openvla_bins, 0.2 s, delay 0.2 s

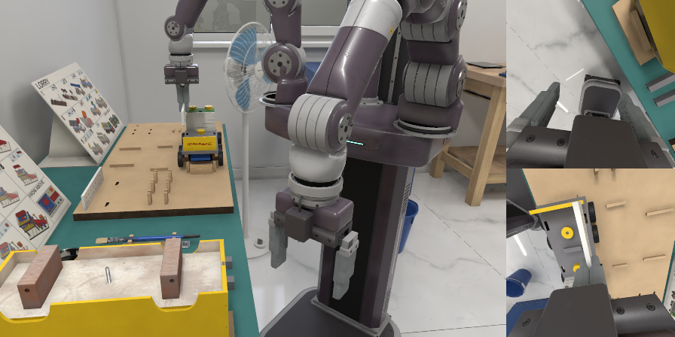R -206 -183 1150, -1 92 40, -99 4 -11, 5. L 80 149 561, -1 92 40, -78 -26 57, 94. Base. Camera 483, 1 -92 -40

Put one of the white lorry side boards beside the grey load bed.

128 137 133 128 128 128 0 128 128 128 128 128 128 255 128 128 128
